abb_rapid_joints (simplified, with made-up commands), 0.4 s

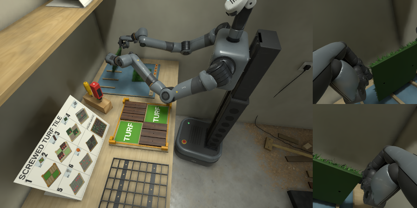R joints 48 15 -19 69 8 -48 39, 818 -116 1031, 43 22 -88, 90 -8 42, 0, tips 23 44 81, 23 47 124, 6 44 75, -13 40 67. L joints 46 18 -23 74 26 -43 32, 793 63 1027, 36 -42 -83, -90 7 -43, 0, tips 23 -44 80, 23 -47 124, 6 -44 75, -13 -40 67. Torso joints 673. Base. Camera 182 886 1726, 20 -60 -77, -95 -32 0
T_ROB_R: MoveAbsJ [47.8,14.6,-19.3,68.7,7.6,-47.5,39.4], v10, fine, tool0;
T_ROB_R: g_MoveTo 0.0;
T_ROB_R: Set_thumb [23.5,44.0,80.6];
T_ROB_R: Set_index [23.5,46.9,123.7];
T_ROB_R: Set_middle [5.6,43.6,75.1];
T_ROB_R: Set_ring [-13.1,40.3,67.1];
T_ROB_L: MoveAbsJ [45.8,18.0,-23.1,74.4,26.3,-42.9,31.9], v10, fine, tool0;
T_ROB_L: g_MoveTo 0.0;
T_ROB_L: Set_thumb [23.0,-43.9,80.5];
T_ROB_L: Set_index [23.5,-46.8,123.7];
T_ROB_L: Set_middle [5.6,-43.8,75.1];
T_ROB_L: Set_ring [-13.1,-40.4,66.9];
Set_torso [673.4];
Set_base [0.0,0.0,0.0];

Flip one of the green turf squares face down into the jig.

T_ROB_R: MoveAbsJ [54.4,14.0,-18.4,71.8,9.0,-57.0,39.6], v300, fine, tool0;
T_ROB_R: Set_thumb [23.5,44.4,80.7];
T_ROB_R: Set_index [23.5,44.8,123.0];
T_ROB_R: Set_middle [5.6,43.5,75.0];
T_ROB_R: Set_ring [-12.9,39.6,67.2];
T_ROB_L: MoveAbsJ [50.2,22.9,-20.8,80.2,31.7,-51.7,32.4], v300, fine, tool0;
T_ROB_L: Set_thumb [23.1,-44.7,80.2];
T_ROB_L: Set_index [23.4,-48.8,124.3];
T_ROB_L: Set_middle [5.6,-43.7,75.0];
T_ROB_L: Set_ring [-12.9,-39.7,67.1];
